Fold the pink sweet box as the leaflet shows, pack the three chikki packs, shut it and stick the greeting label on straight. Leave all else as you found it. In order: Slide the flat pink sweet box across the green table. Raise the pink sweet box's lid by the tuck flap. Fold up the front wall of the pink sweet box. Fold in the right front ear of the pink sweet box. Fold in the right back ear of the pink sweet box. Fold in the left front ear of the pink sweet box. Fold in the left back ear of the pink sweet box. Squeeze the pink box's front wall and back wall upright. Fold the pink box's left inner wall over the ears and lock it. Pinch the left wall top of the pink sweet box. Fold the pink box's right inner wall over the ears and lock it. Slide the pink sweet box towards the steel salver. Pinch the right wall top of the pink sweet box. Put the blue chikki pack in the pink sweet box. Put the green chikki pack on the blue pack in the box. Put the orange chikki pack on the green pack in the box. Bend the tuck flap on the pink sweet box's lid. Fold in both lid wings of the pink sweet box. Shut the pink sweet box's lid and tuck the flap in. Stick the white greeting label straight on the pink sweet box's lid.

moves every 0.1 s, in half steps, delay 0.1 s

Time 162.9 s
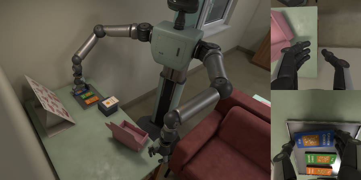C541 R396753532499600499568501573114t500432644i523563647m500564647r477564647e441633571 L545720365491600502557507418031t500525645i523476646m500476646r477477647e609622403

Ri500499501m500499501r500499501
Rt500507502i500496501m500497501r500497501
Rt500509502i500493501m500494501r500494501
R503490499t500509502i500495501
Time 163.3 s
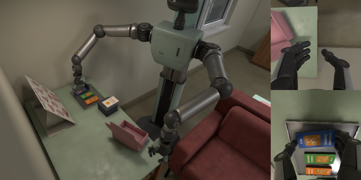C541 R397753532500600500568500573107t500437646i523561647m500562647r477562647e441633571 L545720366491600502557507418031t500525645i523476646m500476646r477477647e610622402

R502454501t500511501i500495500m500495500r500495500
R502414501t500510501
R506392496500502500500i500494501m500494501r500494501
R515396485500510500500i500494501m500494501r500494501
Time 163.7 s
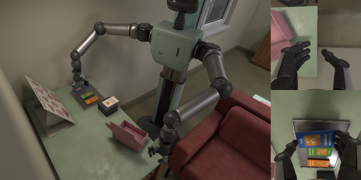C541 R397741532500600500568500573105t500439646i523561647m500561647r477561647e441629575 L545720366491600502557507418031t500525645i523476646m500476646r477477647e610622402

R537424455500530500500
R558454427500550500500e492486479
R571478411500554500500e487492460
R580490406498550499500e486498452
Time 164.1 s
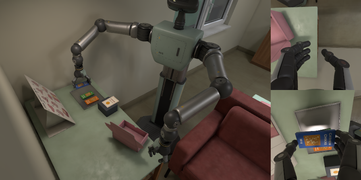C541 R405727521499600500585501553105t500438646i523561647m500561647r477561647e442625578 L545720366491600502557507418031t500525645i523476646m500476646r477477647e610622403

R586500411499540497500
R586502417501530498500
R590504417501524498500
R593504416498520499500
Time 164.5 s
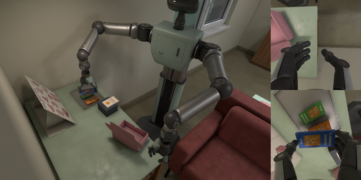C541 R423728502500600501596500528105t500438646i523561647m500561647r477561647e439625568 L545720366491600502557507418031t500525645i523476646m500476646r477477647e610622402

R592504418498518499500
R590502417498516499500e497508416
R589504420500516500500e502508405
R590502417500518500500e507510403
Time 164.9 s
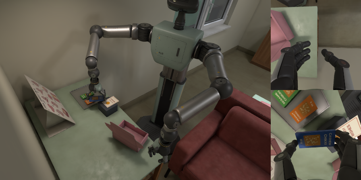C541 R442729484500600500599500516105t500438646i523561647m500561647r477561647e438627553 L545720366491600502557507418031t500525645i523476646m500476646r477477647e610622402

R592504418499518497500e513516403
R589504419499516497500e519516404
R589504419500516500500e527514396
R589504420500518500500
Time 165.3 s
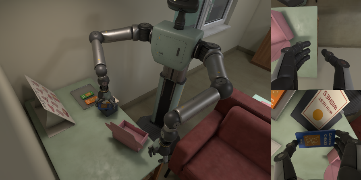C541 R461730466500600500600500503105t500438646i523561647m500561647r477561647e441630532 L545720365491600502557507418031t500525645i523476646m500476646r477477647e610622402

R589502419498520499500e542510398
R591502419498522499500e550496393
R589502420500526500500
R589502420500532500500
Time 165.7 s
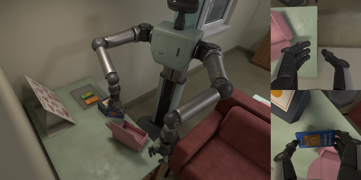C541 R480731448500600500599500487105t500438646i523561647m500561647r477561647e450631511 L545720365491600502557507418031t500525645i523476646m500476646r477477647e610622402

R589502420501538498500e574514408
R589502420500542500500e583500409
R589500420498544499500e586502417
R582500426498542499500
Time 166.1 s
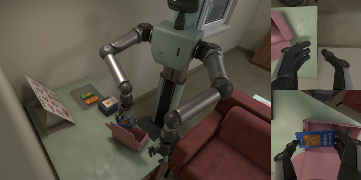C541 R499732430500600501591501459105t500438646i523561647m500561647r477561647e465633491 L545720365491600502557507418031t500525645i523476646m500476646r477477647e610622402

R551498452498526499500
R516500489
hold
hold
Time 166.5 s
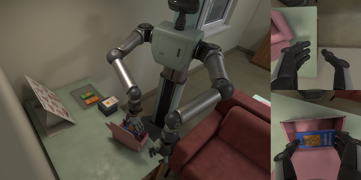C541 R509733421500600500584500445105t500438646i523561647m500561647r477561647e477634481 L546720365491600502557507418031t500525645i523476646m500476646r477477647e610622402

R498498504500500500500
hold
R499516497
R495550491
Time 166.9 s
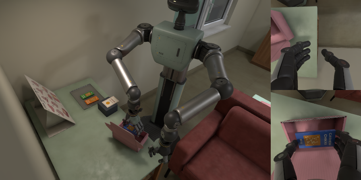C541 R508733421500600500584500445105t500438646i523561647m500561647r477561647e477634482 L545720365491600502557507418031t500525645i523476646m500476646r477477647e610622402

R493574491
R495582496
R499572502
R500558504
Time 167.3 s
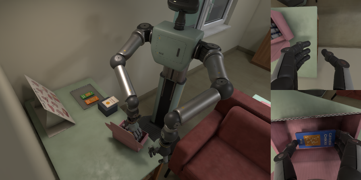C541 R507749419500600501584500445105t500438646i523561647m500561647r477561647e482643480 L545720365491600502557507418031t500525645i523476646m500476646r477477647e610622402

R499534502
hold
R498504504t500512501i500493501m500493501r500493501
hold
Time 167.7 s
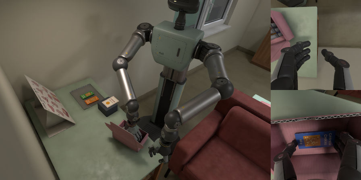C541 R507755419499600500584501445105t500438645i523560647m500561647r477561647e486648480 L546720365491600502557507418031t500525645i523476646m500476646r477477647e610622402

hold
Rt500506501i500497500m500497500r500497500
Rt500500501i500501500m500501500r500501500
Rt500499500
Ri500501500m500501500r500501500
Rt500499500i500501500m500501500r500501500
Ri500501500m500502500r500502500
Rt500494500i500505500m500506500r500506500
Rt500492500i500507500m500508500r500508500
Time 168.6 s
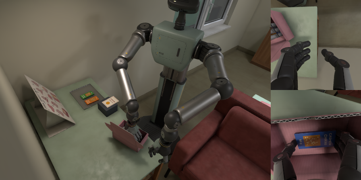C541 R507755419500600500584501445109t500436645i523562647m500563647r477563647e486648480 L546720365491600502557507418031t500525645i523476646m500476646r477477647e610622402

Rt500491500i500506500r500505500
R499502506t500493499i500505500m500502500
hold
hold
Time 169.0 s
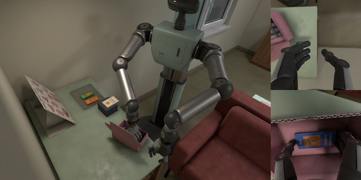C541 R507755419500600500584500445124t500429645i523570646m500570647r477569647e486648480 L545720365491600502557507418031t500525645i523476646m500476646r477477647e610622402

R499476506
R502432510
R503398512t500501500i500499500e463438506
R504386515500498500500t500503501i500498500
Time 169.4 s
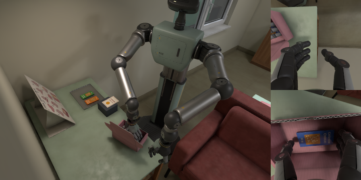C541 R507749420500600500584500445125t500426644i523571647m500569647r477569647e482644480 L545720365491600502557507418031t500525645i523476646m500476646r477477647e610622402

R483406530500492500500
R448440556500482500500e435452540
R419474578502474501500e423456558
R408492589500470500500e420464570
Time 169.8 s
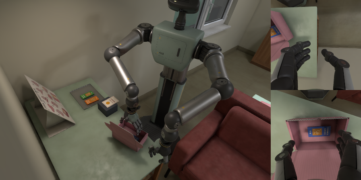C541 R503730426499600499587500451123t500429645i523569647m500569647r477569647e470631486 L546720365491600502557507418031t500525645i523476646m500476646r477477647e610622402

R407500591501468498500
R405498590500468500500
R408498593502464501500
R412500597502462501500
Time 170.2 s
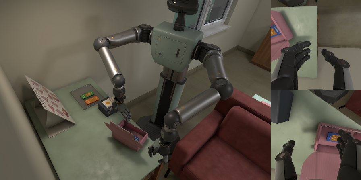C541 R483729445500600499596500472123t500429645i523569647m500569647r477569647e453625504 L545720365491600502557507418031t500525645i523476646m500476646r477477647e610623402

R418498600500458500500
R423496604500452500500
R426494606499450502500
R426494607501450503500
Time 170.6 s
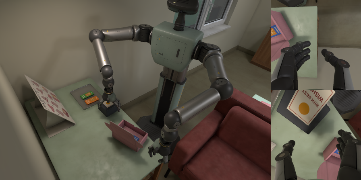C541 R465729466500600500600500504123t500429645i523569647m500569647r477569647e442622527 L545720365491600502557507418031t500525645i523476646m500476646r477477647e610623402

R424498602502454501500
R417504597502460501500e490490598
R414508594499466502500
R409508589499470502500
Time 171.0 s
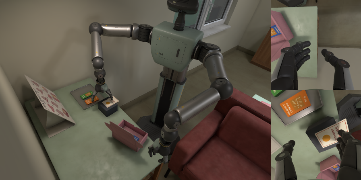C541 R448729488500600500593500537123t500429645i523569647m500569647r477569647e438621551 L545720366491600502557507418031t500525645i523476646m500476646r477477647e610622402

R409510589502472501500
R408510587502474501500
R408510589501474503500
R410510588499472502500
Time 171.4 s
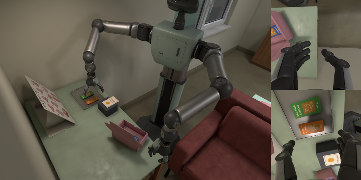C541 R428731507501600500583499556123t500429645i523569647m500569647r477569647e439622569 L545720366491600502557507418031t500525645i523476646m500476646r477477647e610622402

R431508570499478502500
R468502534
hold
R503496497502500501500
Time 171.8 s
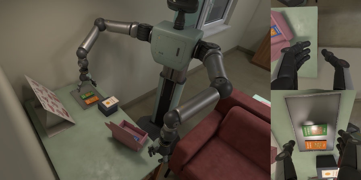C541 R414734521500600499574500567123t500429645i523569647m500569647r477569647e442623578 L545720366491600502557507418031t500525645i523476646m500476646r477477647e610622402

hold
hold
hold
R504498502
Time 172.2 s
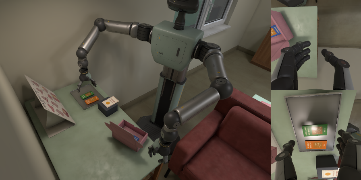C541 R414733521500600500574500567123t500429645i523569647m500569647r477569647e442623578 L545720365491600502557507418031t500525645i523476646m500476646r477477647e610622403

R504498500
R503498497
hold
hold
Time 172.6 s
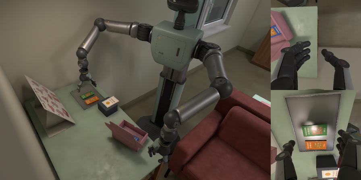C541 R414733520500600500574500567123t500429645i523569647m500569647r477569647e441623578 L545720366491600502557507418031t500525645i523476646m500476646r477477647e610622403

hold
R500532500
R498566499
R498576499
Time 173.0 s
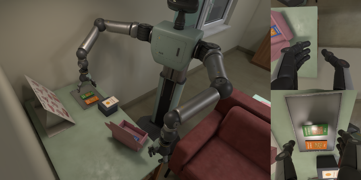C541 R414736520500600500574500567123t500429645i523569647m500569647r477569647e441624576 L545720366491600502557507418031t500525645i523476646m500476646r477477647e610622403

R498566499
R500554500
R502540501
R504520502
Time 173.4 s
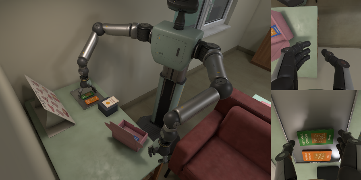C541 R413751520500600501574500567123t500429645i523569647m500569647r477569647e440629568 L545720365491600502557507418031t500525645i523476646m500476646r477477647e610622402

R504504502500502500500
Rm500499500r500499500
hold
Rt500502500i500498500m500498500r500498500
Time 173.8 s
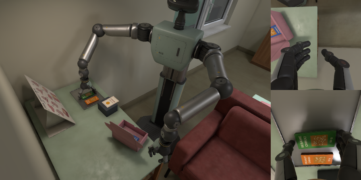C541 R413754520500600501575499566123t500429645i523569646m500569646r477569646e439630567 L545720366491600502557507418031t500525645i523476646m500476646r477477647e610622402

R502498501t500505500i500494500m500495500r500495500
R502496501t500508500i500491500m500491500r500491500
Rt500511500i500489500m500489500r500489500
Rt500510500i500494500m500494500r500494500
Rt500506500i500495500m500494500r500494500
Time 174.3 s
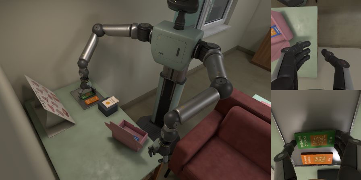C541 R413754520500600501575499566107t500435645i523560646m500561646r477561646e439630567 L545720366491600502557507418031t500525645i523476646m500476646r477477647e610622403

Rt500500501i500497501m500497501r500497501
Rt500504502i500495501m500495501r500495501
R502490501t500510503i500493501m500494501r500494501
R502452501i500494501m500495501r500495501
R503410499t500514502i500492501m500492501r500492501
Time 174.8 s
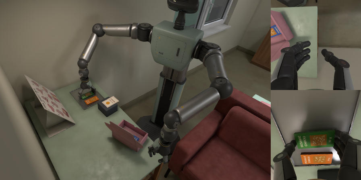C541 R413753520500600501575499566106t500435645i523559646m500559646r477559646e439630567 L545720366491600502557507418031t500525645i523476646m500476646r477477647e610622403

R507390494499502502500
R518394484500508500500
R545428452500522500500
R569464421500536500500
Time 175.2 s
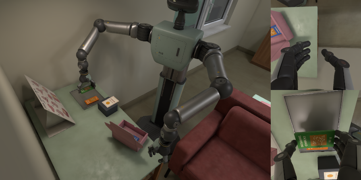C541 R414733518500600500576500564104t500436646i523558646m500558647r477558647e441624577 L545720366491600502557507418031t500525645i523476646m500476646r477477647e610622402

R581488407501542498500
R587496404501544498500e485498418
R589498410501542498500e490498413
R594498414498538499500e491502409
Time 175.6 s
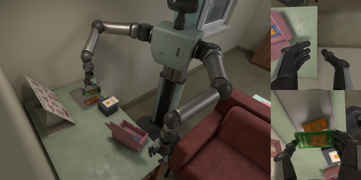C541 R430729500500600500592500540104t500436645i523558646m500558647r477558647e439623565 L545720365491600502557507418031t500525645i523476646m500476646r477477647e610622403

R596498417498536499500
R598498418500534500500
R598498418501532498500
R597498420499530497500
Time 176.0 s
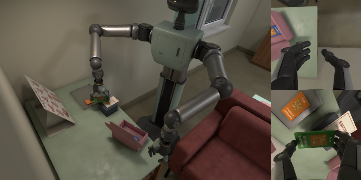C541 R450729481499600500599501513104t500436645i523558646m500558647r477558647e438624546 L545720366491600502557507418031t500525645i523476646m500476646r477477647e610622402

R596498419498530499500e523510395
R595498417500532500500e532510390
R593500416501532498500e541516389
R592504413499530497500e548518394
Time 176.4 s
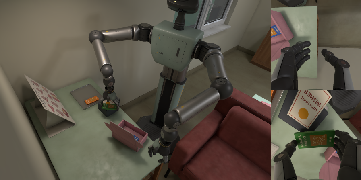C541 R470729463500600500600501491104t500436645i523558646m500558647r477558647e443626524 L545720365491600502557507418031t500525645i523476646m500476646r477477647e610622402

R586506411498530499500
R585506408500530500500
R585504408500530500500
R584508410500530500500
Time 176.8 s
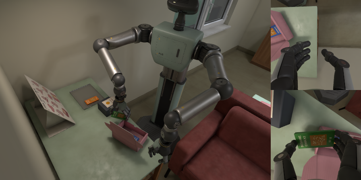C541 R489730444500600500595500468104t500436645i523558646m500558647r477558647e455630502 L545720365491600502557507418031t500525645i523476646m500476646r477477647e610622402

R584506410498530499500
R577506418498528499500
R548502449498518499500
hold
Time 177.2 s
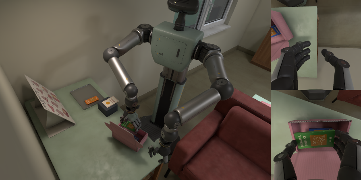C541 R506732424500600500586500448104t500436645i523558646m500558647r477558647e473635484 L545720365491600502557507418031t500525645i523476646m500476646r477477647e610622402

hold
hold
R498498504
Rt500511502i500492501r500492501
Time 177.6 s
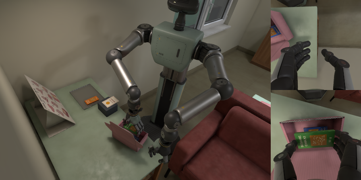C541 R509732422501600500584500446104t500436645i523558646m500558647r477558647e476636482 L545720365491600502557507418031t500525645i523476646m500476646r477477647e610622402

R499498502
hold
hold
R498498504
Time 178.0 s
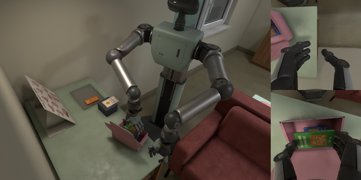C541 R509732421500600500584500446104t500436645i523558647m500558647r477558647e476636482 L546720365491600502557507418031t500525645i523476646m500476646r477477647e610622402

hold
hold
R493530495
R489560491
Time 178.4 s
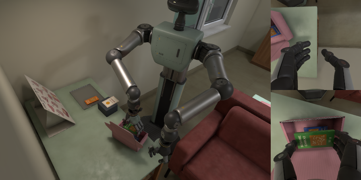C541 R508733421501600500584499446104t500436645i523558647m500558647r477558647e476636482 L545720365491600502557507418031t500525645i523476646m500476646r477477647e610622402

R492574494
R498570499499500502500
R500558504
R501538503
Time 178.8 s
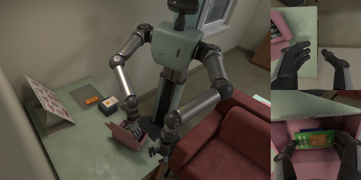C541 R507749420500600500584500446104t500436645i523558647m500558647r477558647e481644481 L545720365491600502557507418031t500525645i523476646m500476646r477477647e610622402

R498520504
hold
hold
hold
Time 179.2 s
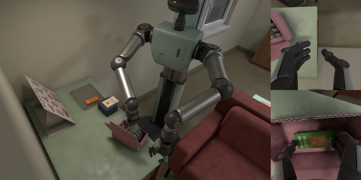C541 R507752420499600500584501446104t500436645i523558647m500558647r477558647e483647481 L546720365491600502557507418031t500525645i523476646m500476646r477477647e610622402

Rt500506501i500496500m500497500r500497500
Rt500499500i500499500m500500501r500500501
Ri500501500m500501500r500501500
hold
Rt500500501i500501500m500501500r500501500
Rt500499500i500501500m500501500r500501500
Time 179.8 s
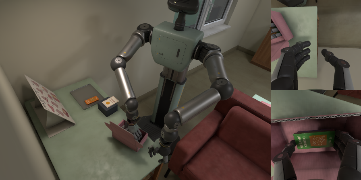C541 R507752420500600500584500446108t500433645i523559646m500559647r477559647e483647481 L545720365491600502557507418031t500525645i523476646m500476646r477477647e610623402

Rt500496500i500505500m500505500r500505500
Rt500493499i500511500m500509500r500509500
Rt500495500m500511500r500511500
Rt500499500i500505500m500506500r500506500
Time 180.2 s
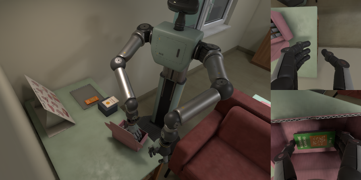C541 R507753420500600500584500446117t500430645i523565646m500564647r477564647e483647481 L545720365491600502557507418031t500525645i523476646m500476646r477477647e610622402

Rm500501500r500501500
Ri500499500m500498500r500498500
R502474505
R503434508
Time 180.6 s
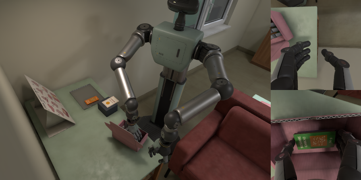C541 R507752420500600500584500446122t500429645i523570646m500569647r477569647e483647481 L545720365491600502557507418031t500525645i523476646m500476646r477477647e610622402

R502404512
R502394516500498500500e471428503
R481414533500490500500e464412508
R448446560502476501500e442426534
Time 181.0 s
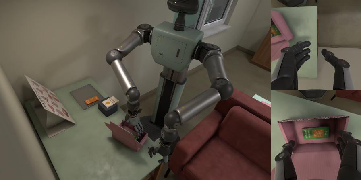C541 R507733422499600499585500447122t500429645i523569646m500569647r477569647e476637482 L545720365491600502557507418031t500525645i523476646m500476646r477477647e610622402

R423474578501468498500e425454559
R413490587501466498500e423474573
R411490586500464500500e430472577
R416494588500460500500e437478582
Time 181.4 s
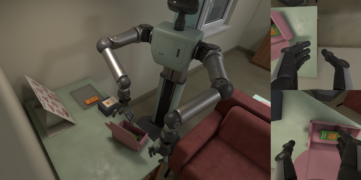C541 R491727439500600500595500468122t500429645i523569646m500569647r477569647e461624494 L545720365491600502557507418031t500525645i523476646m500476646r477477647e610622402

R416490588500458500500e442490590
R419490587502456501500
R420492590502454501500
R420490590500454500500
